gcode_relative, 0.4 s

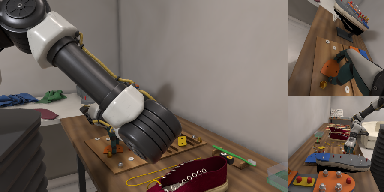R 321 -339 23, 0 0 -100, 100 -4 0, 59, tips 15 7 124, 23 83 125, 6 80 125, -10 41 63, -21 40 57. Base. Camera -520 -368 418, 97 -10 -24, -10 -99 -1

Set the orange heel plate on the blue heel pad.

G91 G1 X-0.1 Y0.2 Z1.9 A0.0 B0.0 C0.0 S39.8
